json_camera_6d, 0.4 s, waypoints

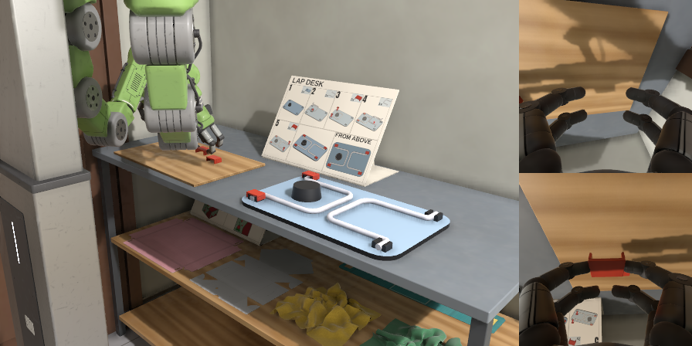R -160 -74 1617, 24 81 53, -69 -24 68, 38, tips 18 -25 131, 18 29 131, -18 16 128, -18 -16 128. L -346 -166 1754, 8 78 62, -71 -39 59, 52, tips 19 34 133, 18 -34 133, -18 -34 133, -18 34 133. Base. Camera 518, 0 -95 -32
{"right": {"position": [-0.160, -0.074, 1.617], "rotation": [-0.678, 0.533, -0.505, -0.695, -0.241, 0.678], "gripper": 0.038, "thumb": [0.018, -0.025, 0.131], "index": [0.018, 0.029, 0.131], "middle": [-0.018, 0.016, 0.128], "ring": [-0.018, -0.016, 0.128]}, "left": {"position": [-0.346, -0.166, 1.754], "rotation": [-0.699, 0.487, -0.524, -0.710, -0.389, 0.586], "gripper": 0.052, "thumb": [0.019, 0.034, 0.133], "index": [0.018, -0.034, 0.133], "middle": [-0.018, -0.034, 0.133], "ring": [-0.018, 0.034, 0.133]}, "base": [0.000, 0.000, 0.000]}

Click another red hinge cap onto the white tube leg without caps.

{"right": {"position": [-0.080, -0.065, 1.557], "rotation": [-0.680, 0.524, -0.512, -0.692, -0.230, 0.684], "gripper": 0.023, "thumb": [0.018, -0.019, 0.129], "index": [0.018, 0.020, 0.128], "middle": [-0.018, 0.021, 0.129], "ring": [-0.018, -0.019, 0.129]}, "left": {"position": [-0.346, -0.166, 1.753], "rotation": [-0.699, 0.487, -0.524, -0.711, -0.391, 0.585], "gripper": 0.052, "thumb": [0.018, 0.035, 0.133], "index": [0.018, -0.034, 0.133], "middle": [-0.018, -0.034, 0.133], "ring": [-0.018, 0.033, 0.132]}, "base": [0.000, -0.001, 0.000]}
